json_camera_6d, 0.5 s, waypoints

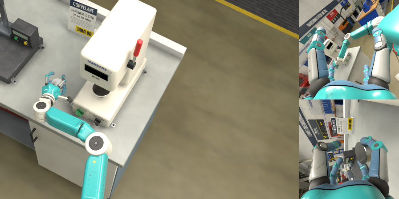R -417 -91 1744, 13 -66 74, -84 33 44, 64, tips 0 -34 123, 43 0 124, 0 43 124, -33 0 123. L -620 249 1229, 95 -7 31, 22 85 -47, 126, tips 0 73 123, 73 0 123, 0 -73 123, -73 0 123. Camera 1682, 17 -49 -85
{"right": {"position": [-0.417, -0.091, 1.744], "rotation": [0.529, 0.676, 0.513, -0.839, 0.327, 0.435], "gripper": 0.064, "thumb": [0.000, -0.034, 0.123], "index": [0.043, 0.000, 0.124], "middle": [0.000, 0.043, 0.124], "ring": [-0.033, 0.000, 0.123]}, "left": {"position": [-0.620, 0.249, 1.229], "rotation": [0.228, -0.513, -0.827, 0.219, 0.855, -0.470], "gripper": 0.126, "thumb": [0.000, 0.073, 0.123], "index": [0.073, 0.000, 0.123], "middle": [0.000, -0.073, 0.123], "ring": [-0.073, 0.000, 0.123]}}

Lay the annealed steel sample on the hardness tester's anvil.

{"right": {"position": [-0.236, -0.033, 1.702], "rotation": [0.431, 0.790, 0.436, -0.827, 0.153, 0.541], "gripper": 0.049, "thumb": [0.000, -0.033, 0.123], "index": [-0.001, 0.000, 0.106], "middle": [0.000, -0.001, 0.106], "ring": [-0.033, 0.000, 0.123]}, "left": {"position": [-0.620, 0.249, 1.229], "rotation": [0.228, -0.512, -0.828, 0.220, 0.856, -0.469], "gripper": 0.126, "thumb": [0.000, 0.073, 0.123], "index": [0.073, 0.000, 0.123], "middle": [0.000, -0.073, 0.123], "ring": [-0.073, 0.000, 0.123]}}
